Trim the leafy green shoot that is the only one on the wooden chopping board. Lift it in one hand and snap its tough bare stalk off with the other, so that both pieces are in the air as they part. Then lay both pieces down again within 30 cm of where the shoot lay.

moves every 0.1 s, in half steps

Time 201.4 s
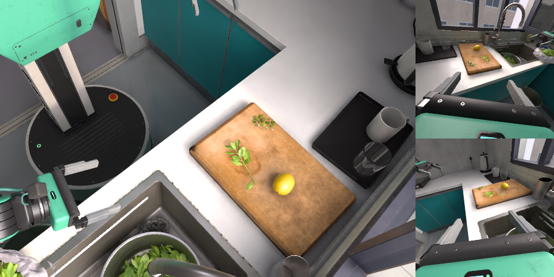C563 R454683313580538547551498414110e349722323 L517676448522536409403503477110e457720546

R497498501500500500460 L497498501500500500460
R504500505498498499460 L501502487502498501460
R513502510495496497460 L506508464503496502460
R524506515490494496466 L515516439508496503462
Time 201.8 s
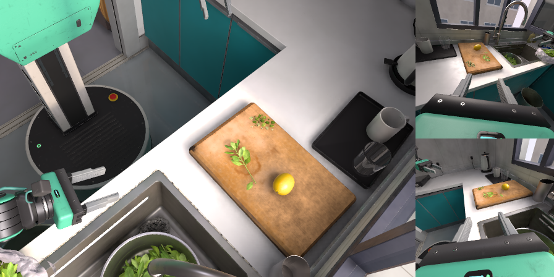C563 R456684315579538548553495415052e351722324 L518678442523538411403502476051e460719546

R532508520486492496500 L518520419511494505500
R536508522484492495500 L516522411511492505500
R533508523485490493500 L511522410511490505500
R533506523485490493500 L511522410511490505500
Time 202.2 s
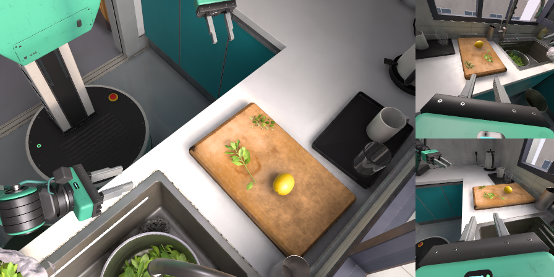C563 R464686319578540549558485420040e356722324 L522683425526546415404501471041e482711543

R533508523487492494500 L514522410511492505500
R533508523486492496500e532500506 L516524411511492505500
R533508523484492495500 L515524412511492505500
R533508523485490493500 L515524412510492506500
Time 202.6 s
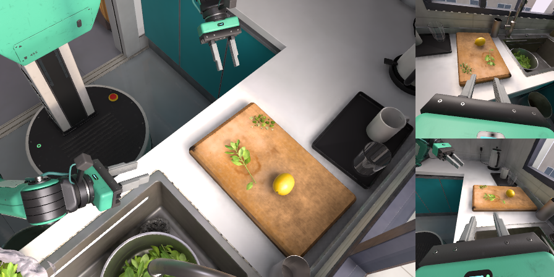C563 R473688324576543549563472427040e362722324 L526689403530556422407500464041e504703530

R531508522487490494500 L514524410510492506500
R532508520487492494500 L513524407511492505500
R534506521485492493500 L512526409511492505500
R535506524485490493500 L512528409511492505500
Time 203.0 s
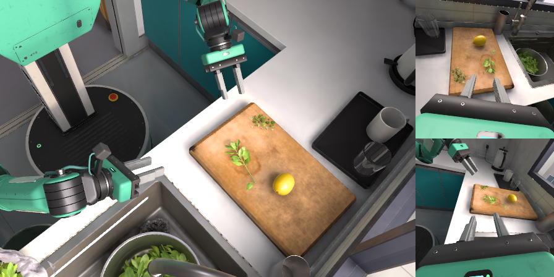C563 R481690329574545550566462435040e368721325 L530696383532563429409499458041e513709504

R533508523484490495500 L512530409511492505500
R533508523484492495500e532496508 L512530409511492505500
R533508523487492494500 L513532411511492505500
R533508523487490494500 L512534413510492504500
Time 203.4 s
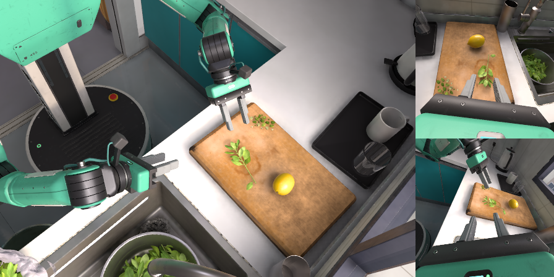C563 R488693334572547550569453445040e374720326 L534704364534570437412499452041e515712480

R535508524484490495500 L512536413510492504500
R532506520486492496500 L511536422510492504500
R524504518489494495500 L509530437507494504500e486502428
R516502512493496496500 L504520455505496503500
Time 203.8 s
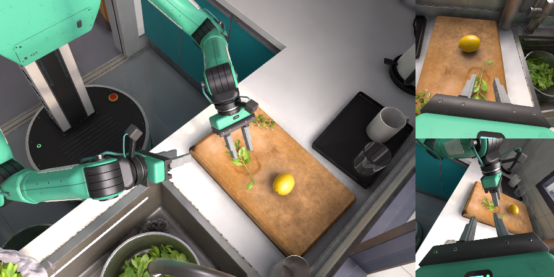C563 R495695338571550550570446454040e380718327 L537711348534575444415500448041e513713462

R507500507497498498500 L500512477
L499504490
R499498502 L498500496500500500500
hold
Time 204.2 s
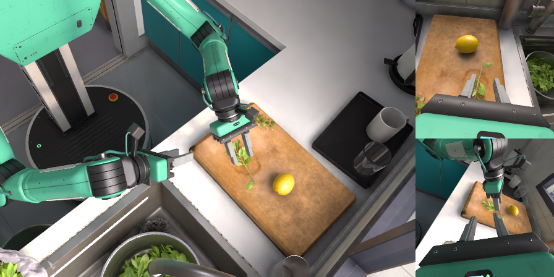C563 R496695338571550550570445455040e381718327 L537713346534576445415500447041e512713458

hold
L499498502
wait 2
R496496502 L496496502
hold
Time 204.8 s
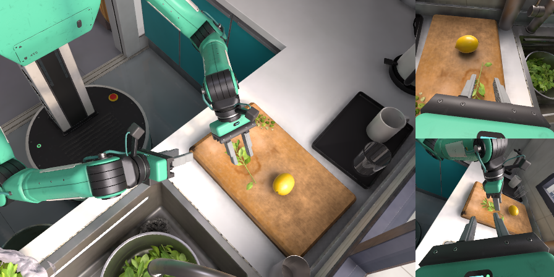C563 R496694339571550550570445455040e381718327 L537712346534576445415500447041e512713459

L498496503
hold
hold
L509508494500502500488
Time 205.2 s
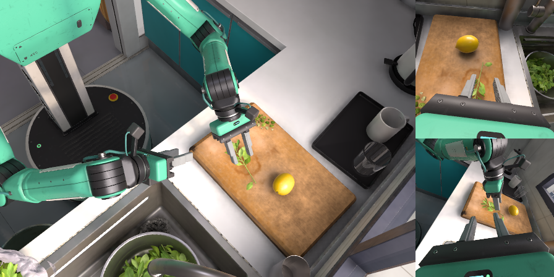C563 R496694339571550550570445455040e381718327 L537713346534576445415500448041e512713459

L517520487500506500500
R499498502 L520534487500508500500
L521542489500506500500
L514538492500504500500
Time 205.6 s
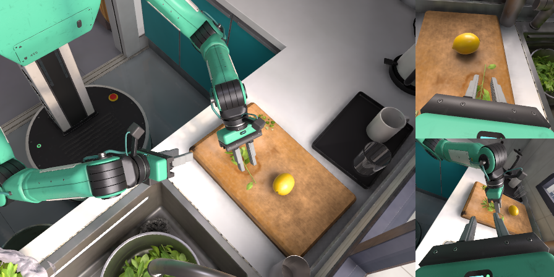C563 R496695339571550550570445455040e381718327 L542721343531576443413500451029e512713459

L505528496
L500518500
L497510501
hold
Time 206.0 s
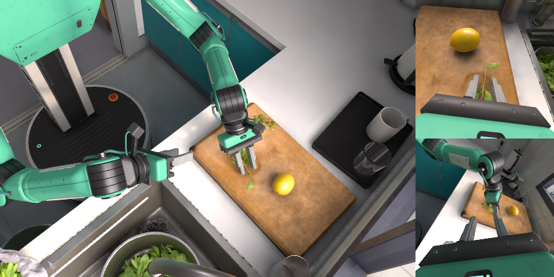C563 R496694339571550550570445455040e381718327 L543724343531576443412500452028e511714460

hold
L498494503
L496490507500500500485
hold
hold
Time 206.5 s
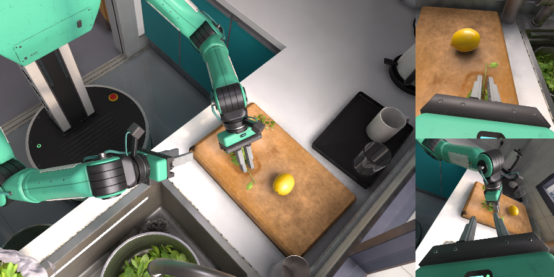C563 R496694339571550550570445455040e381718327 L542723343531576443412500452013e511714460

hold
L499498502500500500487
hold
hold
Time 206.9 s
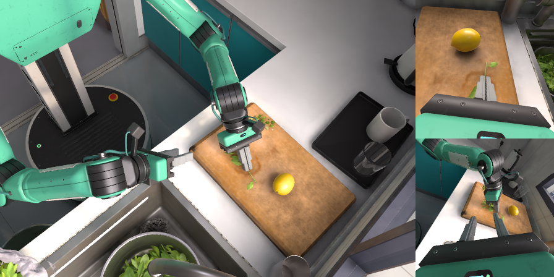C563 R496694339571550550570445455040e381718327 L543723343531576443412500452002e511714460

hold
R502498501494496499500 L497478501
R506496501489494495500 L494458501498500503508
R512494500485490493500 L483436504495502511500
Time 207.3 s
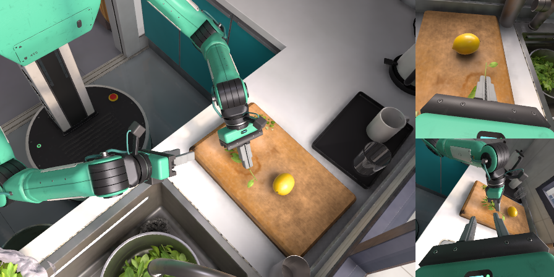C563 R497694339570551550571442459040e382717327 L542719343530576443412498452002e512713460

R514492500481486493500 L472422506494502517500
R516492501476486492500 L464428508491502525500e502492482
R518494502476486492500 L457444508491502530500
R519492500476486492500 L456460510490502531500
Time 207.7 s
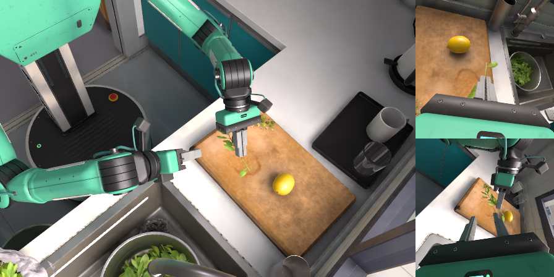C563 R501693339568555548570432479040e386712324 L534704345513576437414477454002e513711457

R517492499476486492500e524482496 L456468510490502531500
R517492499478486491500 L456476510490502531500
R517492499478486491500 L455482507488504530500
R517492499476486492500 L455486507488504530500
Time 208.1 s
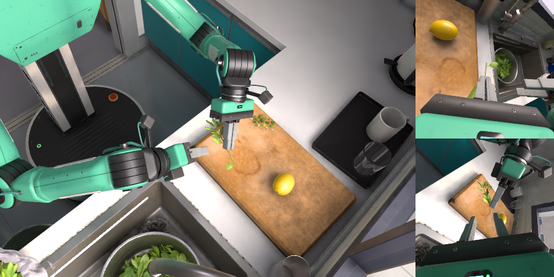C563 R506692338566559546567426499040e390708323 L524699347494571430421454459002e510715458

R516494501478486493500 L457488508491502530500
R513492501481488493500 L464492508491502525500
R510494499485492493500 L471494508493502519500
R506496499490496496500 L481496504497502512500
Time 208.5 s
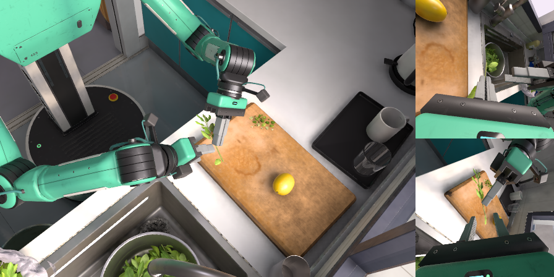C563 R509691338566562543563424513040e393704322 L518698349482565426430439463002e506719459

R502498501 L490498501499500506500
R500498500498498499500 L494498501
hold
R497496501500500500500
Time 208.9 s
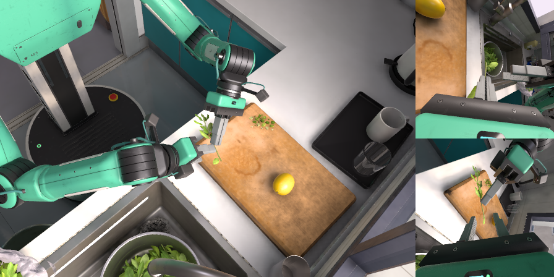C563 R509691338565562543562423516040e394703321 L517698349480564426431437463002e506720459

hold
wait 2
L498500499
hold
hold
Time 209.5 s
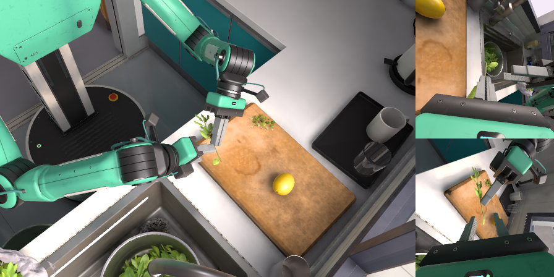C563 R509691338565562543563424515040e394703321 L517698348480564426431437463002e506720459

hold
R513518510500500500490
R525536520
R530538524503500499500 L497498501
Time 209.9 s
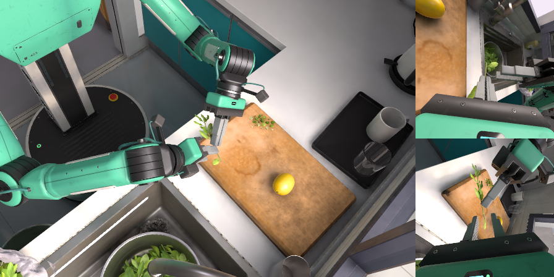C563 R512695340565562543563424515030e395704323 L517698348480564426431437463002e506720459

R528532522
R521522515500500500500e518508521
R513512510
R506504506
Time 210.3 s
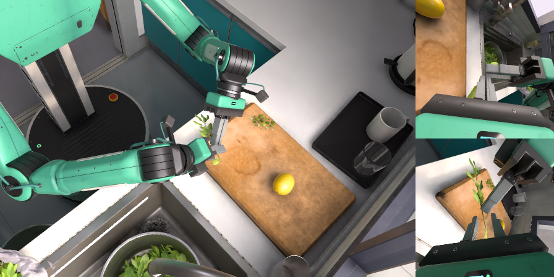C563 R518701344565562544563424515030e398706327 L517698348480564426431437463002e506720459

R499500502
hold
R497498501500500500470
hold
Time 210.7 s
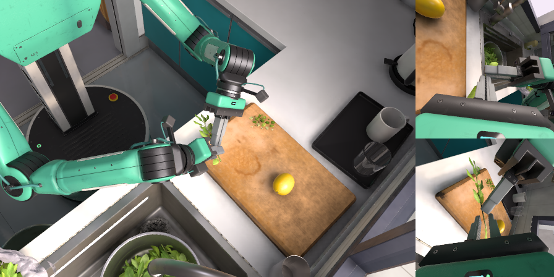C563 R518701344565562544563424515007e398706327 L517698348480564426431437463002e506720459

hold
hold
hold
hold
R497496501506506501500 L497498501500500500490
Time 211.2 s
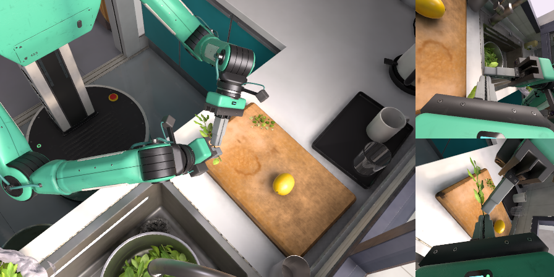C563 R518701344565562544563424514002e398706327 L517698349480564426431437463002e506720459

R496498500513512506500
R496502500518518509500
R493502500523522512500
R492502502525522513500
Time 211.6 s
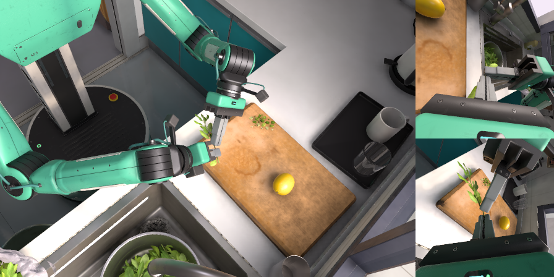C563 R517701343567561543569428493002e397708328 L517698349480564426431437463002e506720459

R493504503525522513500
R494504501525524513500
R492506497525524513500
R491512485525522513500e496516514
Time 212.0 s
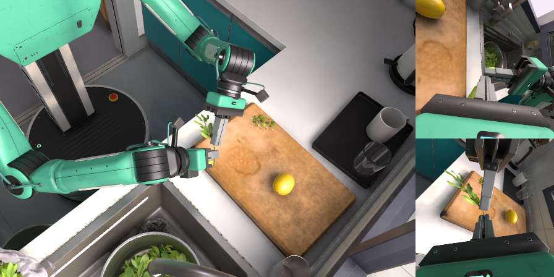C563 R516703343568560543573438471002e396711330 L517698349480564426431437463002e506720459

R492518476523520512500
R493514484515512507500
hold
L497498501
hold
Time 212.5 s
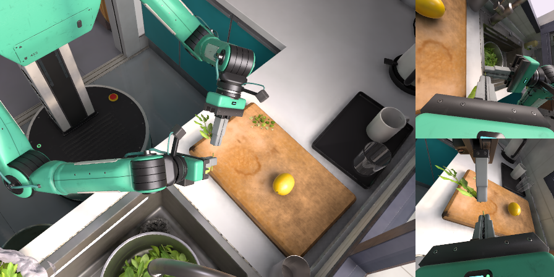C563 R515706340569559543573446458002e395713332 L517698349480564426431437463002e506720459

R500498500 L500500500
R506502501500504507500 L511504502501500494500
R512506503500508514500 L524510503504502486500
R520508506502512520500 L537516504507502478500e512488503
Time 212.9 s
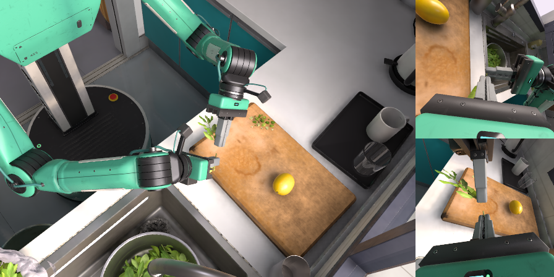C563 R518707340566563540575452454002e397711332 L521700349485567428427443463002e507719460

R523512505503516525500 L546522505507502474500
R526512504504516528500 L549524505508502472500
R525514506502516527500 L551524506509500470500
R525514506502516527500 L548524506509500470500
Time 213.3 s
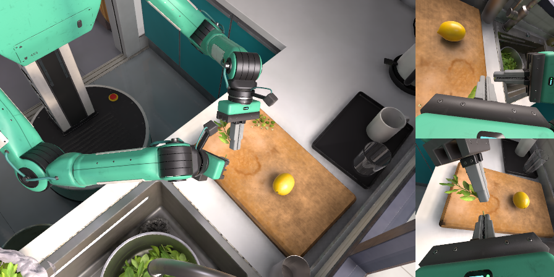C563 R524710341556575535577469444002e406704333 L532706350499574432416462460002e511715462

R523516505502516527500 L546526505508502472500
R523518505504516528500 L549530505508502472500
R525522506504516528500 L547532504508502472500
R525526506502516527500 L546536505508500472500
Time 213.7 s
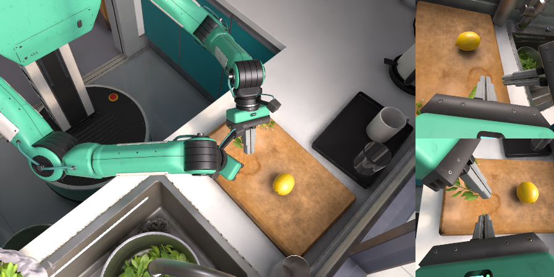C563 R530715342542585531574487434002e416695337 L543713351514576437410483460002e513713465

R519532507502516527500 L542540505508500472500
R513534506501512522500 L531542503507502478500
R508534503500508514500 L520538503503502483500
R502526501502506508500 L511526502502500489500
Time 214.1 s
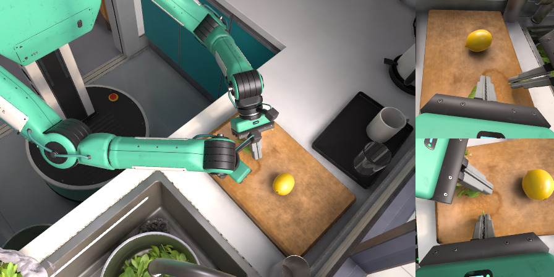C563 R533723343532590529570498429002e424688342 L550721351524576440408498460002e514713468

R498514499501504503520 L502514501500500496521
R497504501 L497504501
hold
hold
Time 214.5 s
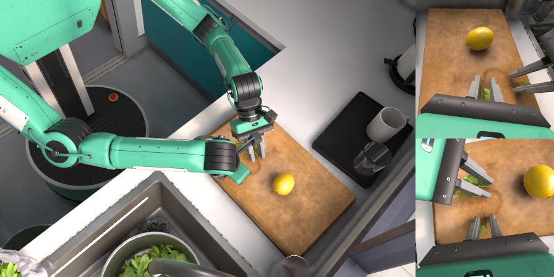C563 R533725343531591529569500427022e425688343 L550724352526576440408500460023e513714469

hold
hold
hold
hold
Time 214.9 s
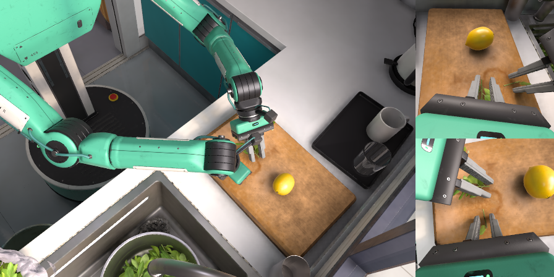C563 R533725343531591529569499427022e425688343 L550724352526576440408500460023e513714469

L497496498
Le495504490
R497498498
hold
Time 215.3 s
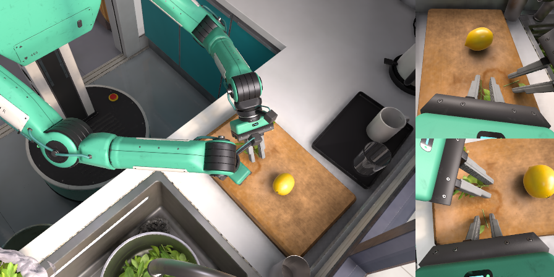C563 R533725343531590529569499427022e425688342 L550723351526576440408500460023e512715468

hold
R493476500 L497478505
R488454500e505490496 L494456510
R476434497e499492487 L491436522
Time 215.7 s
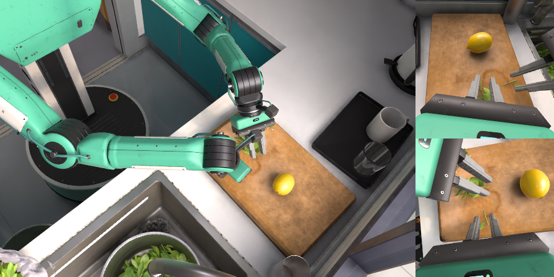C563 R532718343531590529569499427022e424688342 L549717353526576440408500460023e514713468

R463422496500500500540e489494476 L488424535500500500540
R448420496500500500540 L486420545500498500540
R439428500502500501540 L482426552502500501540
R440444498502500501540 L482440552502500501540
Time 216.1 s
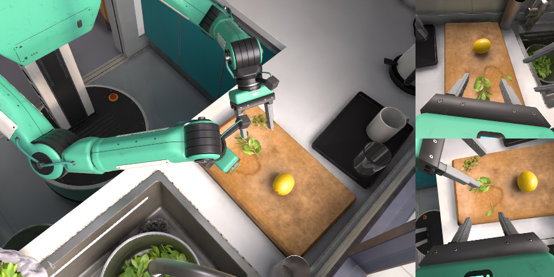C563 R521702342531590529569499427073e419689335 L546701363526576440408500460083e518709473

R447458498500500500540 L486456545500500500538
R467478500499498502526 L492476528
R487492501
R497500501502500501500
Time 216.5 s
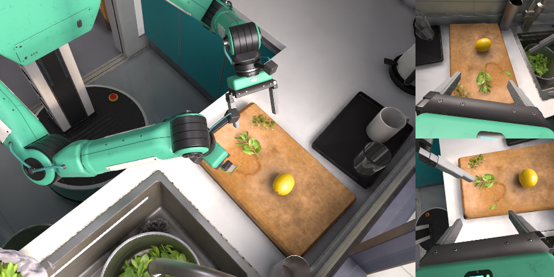C563 R516698342531591529569499428110e416690331 L545697368526576440408500460110e519707477

hold
hold
hold
hold
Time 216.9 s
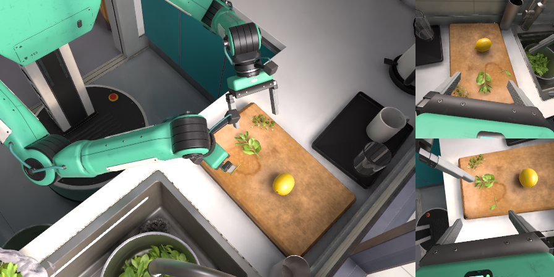C563 R516698342531591529569500428110e416690332 L545697368526576440408500460110e519707477

hold
L497498501
hold
hold
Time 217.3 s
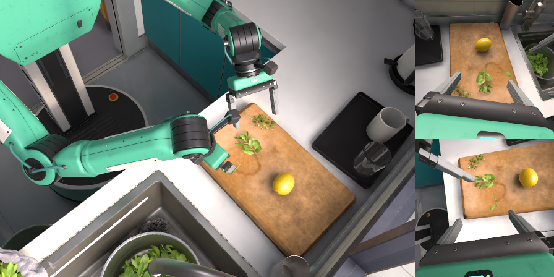C563 R516699342531591529569500428110e416690332 L545697368526576440408500460110e519707477

done
